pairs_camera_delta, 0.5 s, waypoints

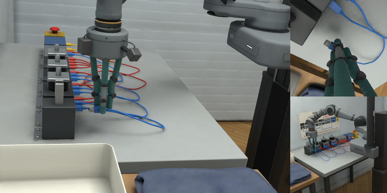R -108 23 1029, -9 92 37, -7 -38 92, 20. Base. Camera 495, 10 -92 -37

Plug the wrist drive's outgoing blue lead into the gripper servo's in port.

position x=-19 y=+24 z=+6 rotation rx=-0.7 ry=+3.6 rz=+2.3 grip=-5
